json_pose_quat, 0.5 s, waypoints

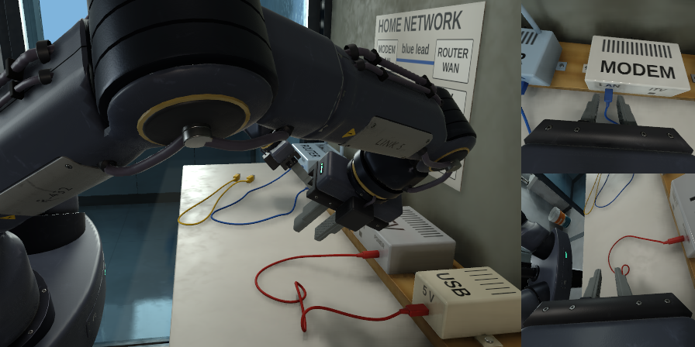R 477 -109 125, -34 62 -71, 88 -5 -47, 24. L 614 301 60, 65 -5 -76, -8 -100 -1, 32. Base. Camera 275 -657 372, 22 93 -28, 97 -23 0
{"right": {"position": [0.477, -0.109, 0.125], "rotation": [0.376, -0.722, -0.578, -0.064], "gripper": 0.024}, "left": {"position": [0.614, 0.301, 0.060], "rotation": [0.011, 0.937, -0.038, 0.347], "gripper": 0.032}, "base": [0.000, 0.000, 0.000]}

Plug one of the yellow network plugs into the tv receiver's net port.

{"left": {"position": [0.537, 0.308, 0.121], "rotation": [0.012, 0.937, -0.039, 0.347]}}
